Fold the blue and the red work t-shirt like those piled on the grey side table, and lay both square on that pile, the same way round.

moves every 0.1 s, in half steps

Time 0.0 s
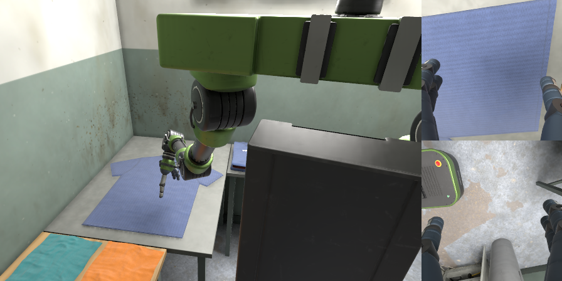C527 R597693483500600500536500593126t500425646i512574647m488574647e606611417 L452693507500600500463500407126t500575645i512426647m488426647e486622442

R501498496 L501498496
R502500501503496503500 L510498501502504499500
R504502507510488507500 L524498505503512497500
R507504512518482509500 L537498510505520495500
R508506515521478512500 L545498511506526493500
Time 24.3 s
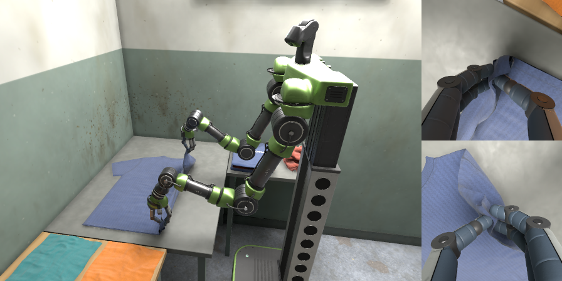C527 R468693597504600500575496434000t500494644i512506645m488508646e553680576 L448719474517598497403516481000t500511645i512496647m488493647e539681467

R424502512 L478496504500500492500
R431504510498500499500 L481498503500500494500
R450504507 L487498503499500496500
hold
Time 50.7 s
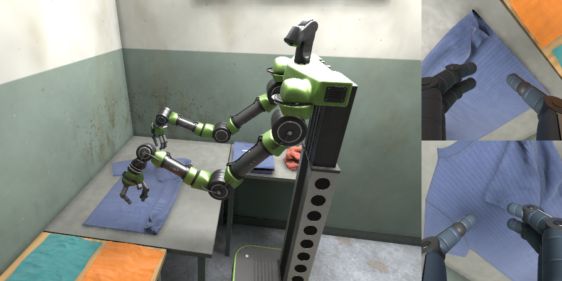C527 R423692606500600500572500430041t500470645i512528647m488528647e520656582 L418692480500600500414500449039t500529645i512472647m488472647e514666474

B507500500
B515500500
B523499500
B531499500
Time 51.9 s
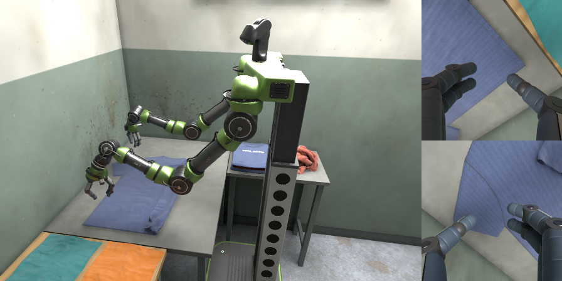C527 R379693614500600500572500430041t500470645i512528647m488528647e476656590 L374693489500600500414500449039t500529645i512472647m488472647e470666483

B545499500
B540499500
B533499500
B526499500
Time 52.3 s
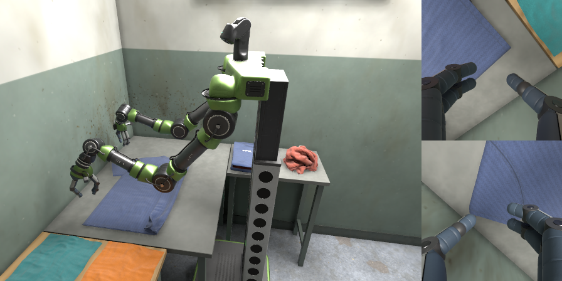C527 R362693618500600500572500430041t500470645i512528647m488528647e459656594 L357693492500600500414500449039t500529645i512472647m488472647e453667486

L506496500500500500500 B519499501
B511500500
hold
hold
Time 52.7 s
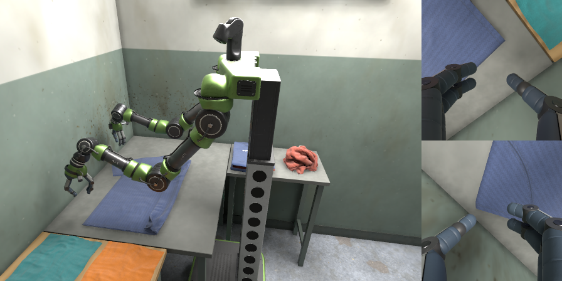C527 R357693619500600500572500430041t500470645i512528647m488528647e454656595 L352693493500600500414500449039t500529645i512472647m488472647e448667487

R504496499
hold
hold
hold
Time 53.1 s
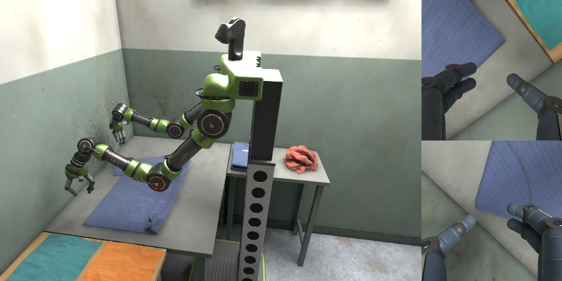C527 R358692619500600500572500430041t500470645i512528647m488528647e454656595 L353692493500600500414500449039t500529645i512472647m488472647e448666487

R502506501e498504501 L502506501e498506501
R504520499e498520499 L504520499e498520501
R504536499e498536499 L504538499e498538501
R504548499e496546501 L502548499e496548501
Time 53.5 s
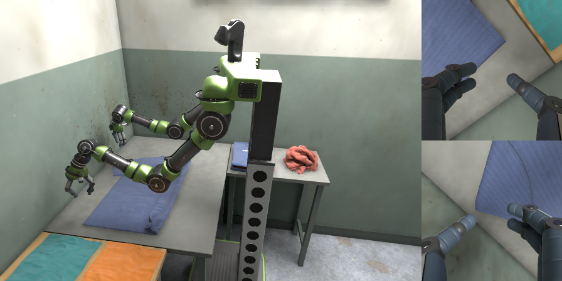C527 R357695619500600500572500430041t500470645i512528647m488528647e454659595 L352695493500600500414500449039t500529645i512472647m488472647e448669487

R502546499e496544501 L502546501e496546501
Re496530501 L500530500e496530501
R502514499
hold
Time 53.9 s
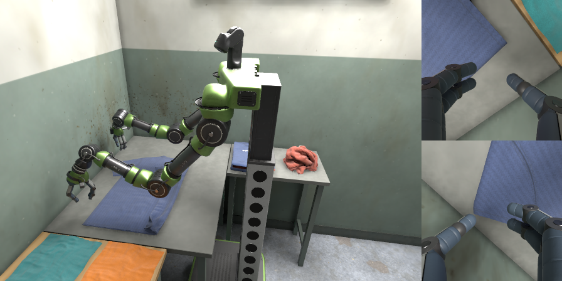C527 R357701619500600500572500430041t500470645i512528647m488528647e454665595 L352701493500600500414500449039t500529645i512472647m488472647e448675487

L504500499
hold
hold
hold
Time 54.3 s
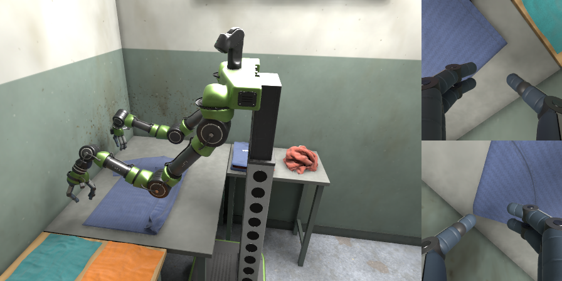C527 R358701619500600500572500430041t500470645i512528647m488528647e454665595 L352701493500600500414500449039t500529645i512472647m488472647e448675487

R500504500t500502500i500498500m500498500 L504504499500504500500t500499500i500502500m500502500
R498510499t500505499i500496499m500496499 L507510498500508500500t500496499i500503499m500503499
R496518499500498500500t500502500i500498500m500499500 L509518496500510500500t500499500i500502500m500502500
R494522498t500507498i500495499m500495499 L509522496500512500500t500495499i500504499m500504499
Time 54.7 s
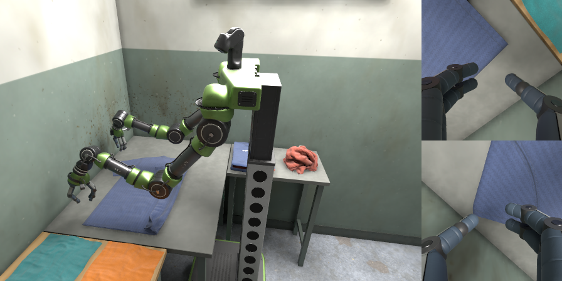C527 R357703619500600500572500431035t500474645i512526646m488525646e454665595 L353703493500600500412500452035t500527645i512474646m488474646e449676486

R494526498t500499501i500500501m500501501 L511526497500514500500t500501500i500500501m500500501
R492530498500498500500 L512530495500518500500
R492534498500496500500t500497501 L514534496500520500500t500502501
R492536498i500501500m500501500 L514536494500520500500i500499500
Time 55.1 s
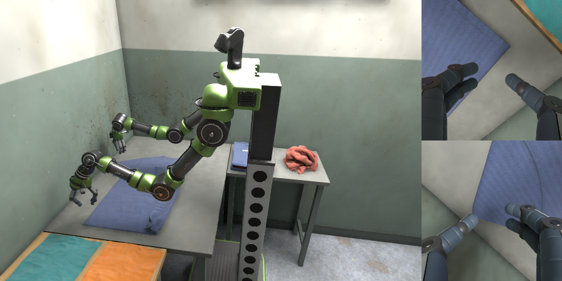C527 R355708619500600500573500432036t500473646i512526647m488526647e453664595 L355708492500600500408500460036t500527645i512474647m488474647e452678485

R492536500 L514536496500520500500
R492538500499498502500 L514538494500520500500
R492538500499496502500 L514538496502520501500
R492538498 L514538496500518500500
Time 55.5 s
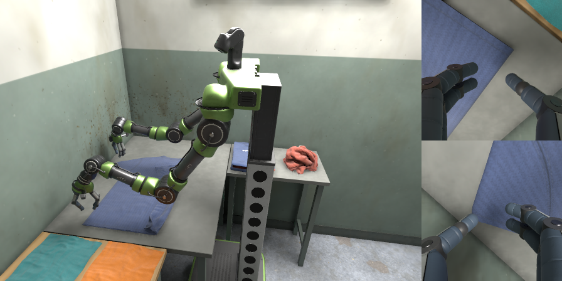C527 R354714618500600500574500433036t500473646i512526647m488526647e453663595 L356714491500600500404500470036t500527646i512474647m488474647e455681484

R494538498 L514538496500516500500
R494538498500498500500 L511538497499514502500
R496536499 L511538497500514500500
R498534499 L509536498500512500500
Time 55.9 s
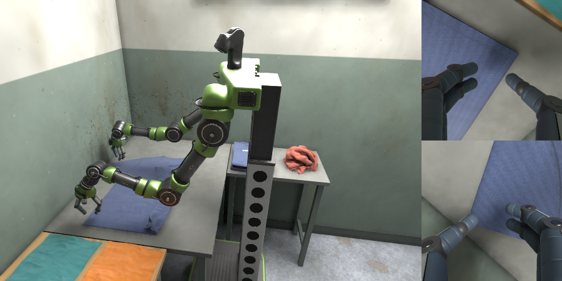C527 R352720618500600500575500434036t500473645i512526647m488526647e452662595 L358720491500600500402500478036t500527646i512474647m488474647e459683483

R498532499 L507532498
R501530498 L505530497
R501528498 L504528499
R502526499 L502526499500502500500
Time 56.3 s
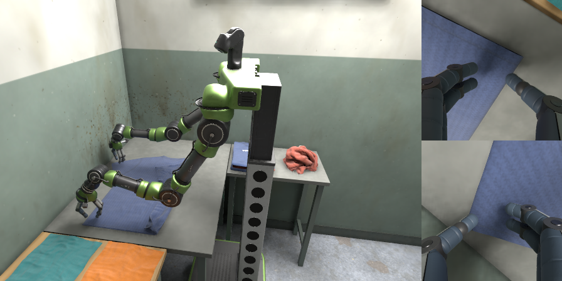C527 R352725618500600500575500434036t500473645i512526647m488526647e451661595 L358725491501600500402501481036t500527646i512474647m488474647e460684482

R502522501 L502524499
R504520501 L502520501
R502518501 L502518501
R504516499 L502516501
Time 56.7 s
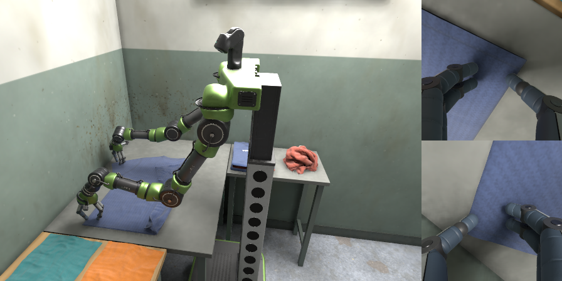C527 R352729618500600500575500434036t500473646i512526647m488526647e450661595 L358729491501600500402501481036t500527646i512474647m488474647e461684482

R502512499 L502512501
R502510499 L502510499
R502508499 L502508499
R504506501 L502508499
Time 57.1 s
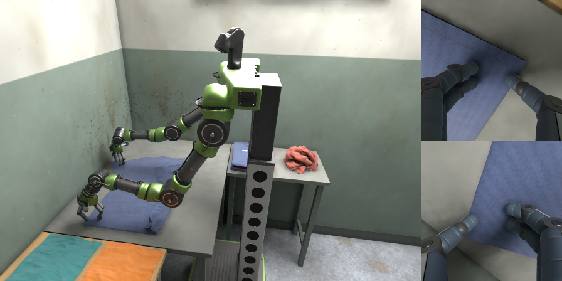C527 R352731618500600500575500434036t500473645i512526647m488526647e450660595 L358731491501600500402500481036t500527646i512474647m488474647e461684482

hold
hold
Lm500500499
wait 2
R504504499t500501500m500499500 Lt500499500i500501500
R505504497t500505500i500495500m500495500 L506504500t500495500i500505500m500504501
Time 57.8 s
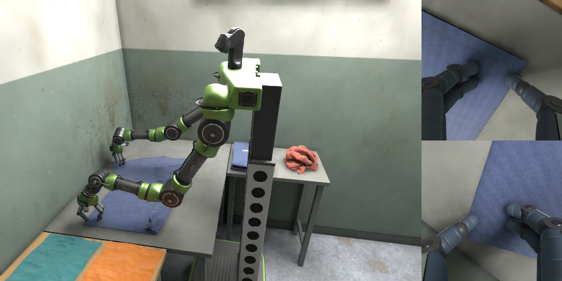C527 R352731618500600500575500434036t500473645i512526646m488526646e450660595 L358731491500600500402500481036t500527646i512474646m488474646e461684482

R507504496 L508504500
R510504494t500505500 L512504501t500495500i500505500
R512504493t500505500i500495500m500495500 L512504501t500495500i500505500m500505500
R512504493t500505500 L514504502t500495500i500505500m500505500
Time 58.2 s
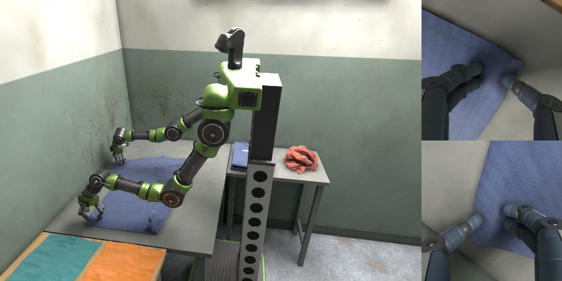C527 R353731617500600500575500434025t500479645i512521646m488521646e451661595 L359731491500600500402500481025t500521646i512479646m488479646e462685482

R513504491t500505500i500496500m500496500 L514504502t500495500i500504500m500505500
R513504491t500505500i500496500m500496500 L514504502t500495500i500504500m500504500
R513504491t500505500i500496500m500496500 L514504502500500500500t500495500i500504500m500504500
R512504493t500505500i500497501m500496501 L514504502t500495500i500504500m500504500
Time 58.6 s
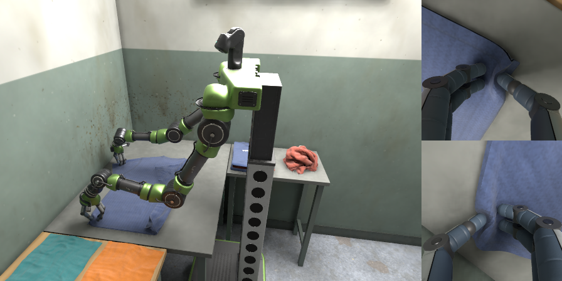C527 R354731616500600500575500434014t500485645i512515646m488515646e452663594 L361731491500600500402500481013t500515645i512485646m488485646e463686482

R512504493t500505500i500497501m500497501 L514504502t500495500i500504500m500504500
R512504495t500504500i500497500m500496500 Lt500495500i500503501m500503501
Rt500505500i500496500m500496500 L508504502t500495500i500503501m500503501
Rt500505500i500496500m500496500 L506504502t500495500i500504500m500504500
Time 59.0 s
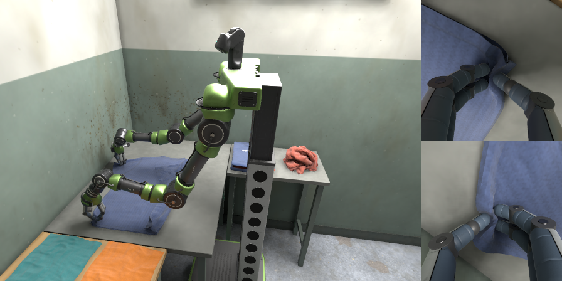C527 R355731615500600500575500434004t500490645i512511646m488510646e454665593 L362731491500600500402500481004t500510645i512489646m488489646e465686482

Ri500497501 Lt500495500i500505500m500505500
Rt500505500i500496500m500496500 Lt500495500i500505500m500505500
Rt500505500i500496500m500496500 Lt500499500i500505500m500505500
Rt500505500i500495500m500495500 Lt500499499i500507499m500506499
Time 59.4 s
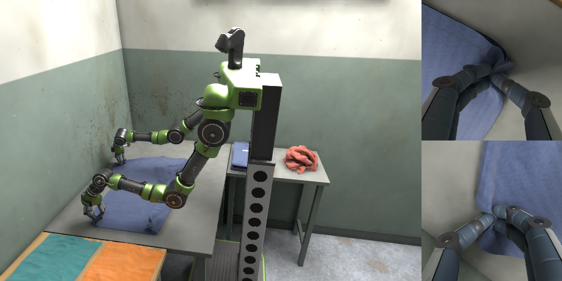C527 R355731615500600500575500434000t500494646i512509647m488508647e454665593 L362730491500600500402500481001t500509647i512491648m488491648e465686482

Rt500501500i500495500m500494500 Li500507499m500507499
Rt500500499i500493499 Li500507499m500507499
Rt500504499i500497499m500497499 Li500502499m500507499
Rt500516493i500489495m500489495 Lt500486493i500510495m500510495
Rt500527485i500482490m500481490 Lt500474486i500519490m500518490
Rt500533477i500475485m500474485 Lt500466479i500526485m500525485
